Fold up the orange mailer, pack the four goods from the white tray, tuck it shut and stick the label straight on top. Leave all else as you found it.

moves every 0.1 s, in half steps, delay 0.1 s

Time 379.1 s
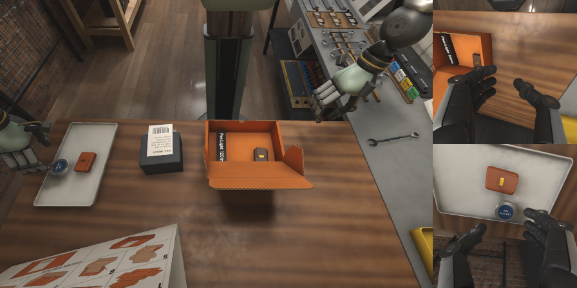C559 R379627317500600501524501403064t500459645i523540647m500541647r477540647e389529386 L578608341474596487597526497029t500524645i523477646m500477646r477477647e651522398

R497536503e504526489
R498532501
R501530502
R502526504
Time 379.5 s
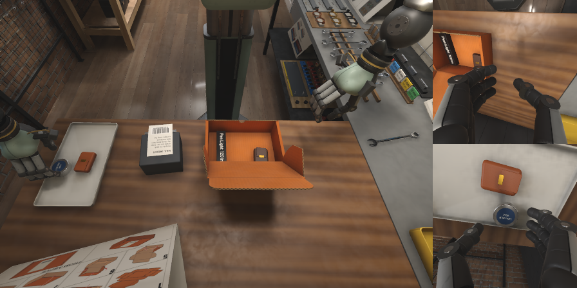C559 R378635317499600500524501403075t500453645i523546647m500546647r477546647e390535385 L578608341474596487597526497029t500524645i523477646m500477646r477477647e651522398

R503520501497502499500
R503520501
R501516502
R501512502
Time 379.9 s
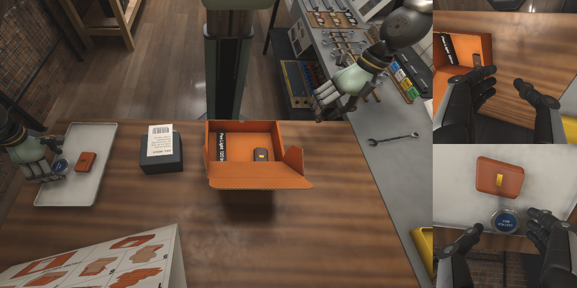C559 R378642317500600500523500403075t500453645i523546647m500546647r477546647e390537384 L578608341474596487597526497029t500524645i523477646m500477646r477477647e651522398

R501510502e502520495
R502510504e502516495
R501508506e504508494
R503502501e505502491
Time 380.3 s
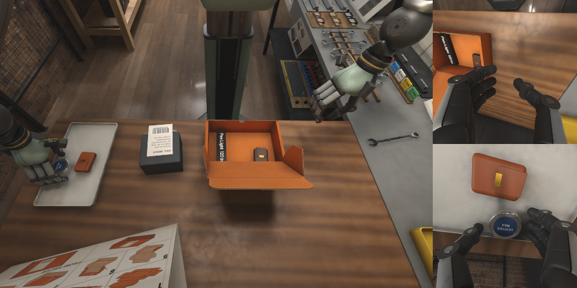C559 R378646317500600500523500403075t500453645i523546647m500546647r477546647e390540384 L578608341474596487597526497029t500524645i523477646m500477646r477477647e651522398

Re503506492
hold
hold
hold
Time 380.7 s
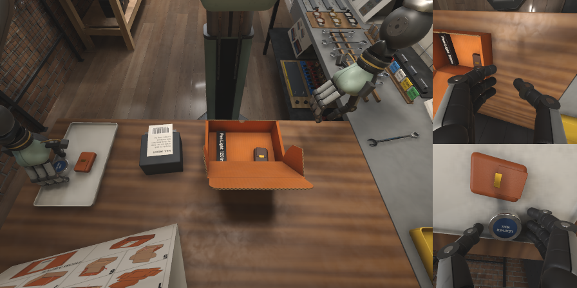C559 R379646317500600500523500403075t500453645i523546647m500546647r477546647e390541384 L578608341474596487597526497029t500524645i523477646m500477646r477477647e651522398

hold
hold
R500500504
hold
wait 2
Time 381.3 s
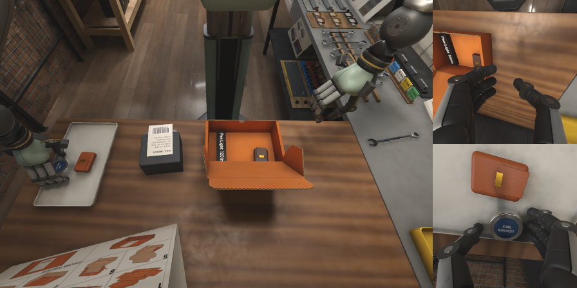C559 R378646317500600500523500403075t500453645i523546647m500546647r477546647e390541384 L578608341474596487597526497029t500524645i523477646m500477646r477477647e651522398

Rt500503500i500497500m500497500r500498500
Rt500505500i500495500m500495500r500495500
Rm500495500
Rt500505500i500495500m500495500r500495500
Rt500505500i500495500m500495500r500495500
Rt500505500i500495500m500495500r500495500
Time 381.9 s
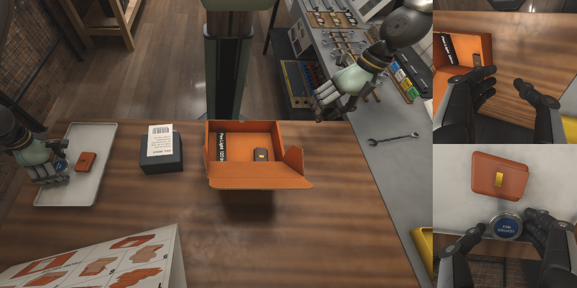C559 R378646317500600500523500403065t500458645i523540647m500540647r477540647e390541384 L578608341474596487597526497029t500524645i523477646m500477646r477477647e651522398

Rt500505500i500495500m500495500r500495500
Rt500505500i500495500m500495500r500495500
Rt500505500i500495500m500495500r500495500
Rt500505500i500495500m500495500r500495500
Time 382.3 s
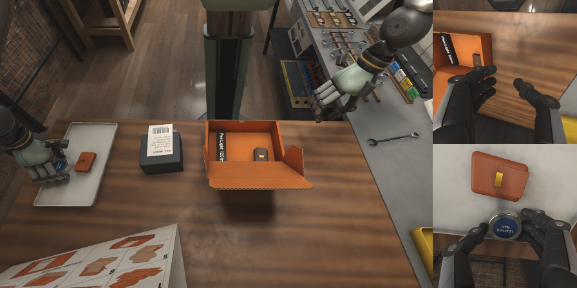C559 R378646317500600500523500403054t500463645i523535647m500535647r477535647e390541384 L578608341474596487597526497029t500524645i523477646m500477646r477477647e651522398

Rt500501500i500495500m500500499r500495500
Ri500495500m500501500r500494500
Rt500499500i500495500r500494500
Ri500495500r500494500
